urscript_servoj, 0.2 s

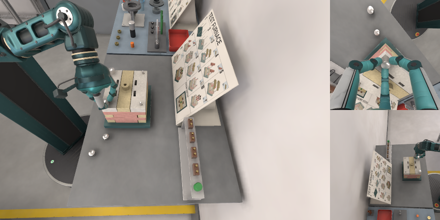R joints -40 -6 117 -40 -100 -111, 331 120 156, 1 0 -100, -77 64 0, 20, tips 0 -16 152, 17 10 152, -16 9 153. Torso joints 814. Base. Camera 653 -37 605, -26 47 -85, 83 56 5
servoj([-0.7019, -0.1071, 2.0467, -0.7002, -1.7372, -1.9417])
rq_move(221)
set_thumb([0.000, -0.016, 0.152])
set_index([0.017, 0.010, 0.152])
set_middle([-0.016, 0.009, 0.153])
set_torso([0.814])
set_base([0.000, 0.000, 0.0000])

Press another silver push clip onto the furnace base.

servoj([-0.7017, -0.1062, 2.0466, -0.7003, -1.7382, -1.9431])
rq_move(212)
set_thumb([0.000, -0.019, 0.152])
set_index([0.020, 0.012, 0.152])
set_middle([-0.018, 0.010, 0.152])
set_base([0.000, 0.000, 0.0001])
